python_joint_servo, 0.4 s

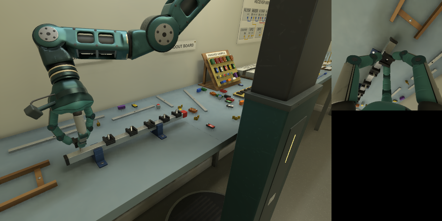R joints -72 38 56 38 -104 77, 168 484 90, 2 2 -100, 100 2 2, 28, tips 0 -21 151, 20 12 152, -19 11 151. Torso joints 799. Base. Camera -291 555 368, 71 -56 -44, -62 -78 0
arm.servo_j([-1.262, 0.671, 0.975, 0.661, -1.817, 1.339])
arm.gripper.move(0.028)
arm.move_thumb(0.000, -0.021, 0.151)
arm.move_index(0.020, 0.012, 0.152)
arm.move_middle(-0.019, 0.011, 0.151)
torso.move(0.799)
base.move(0.000, 0.000, 0.000)

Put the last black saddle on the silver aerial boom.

arm.servo_j([-1.263, 0.679, 0.921, 0.654, -1.780, 1.310])
arm.gripper.move(0.013)
arm.move_thumb(0.000, -0.016, 0.149)
arm.move_index(0.006, 0.007, 0.146)
arm.move_middle(-0.005, 0.006, 0.145)
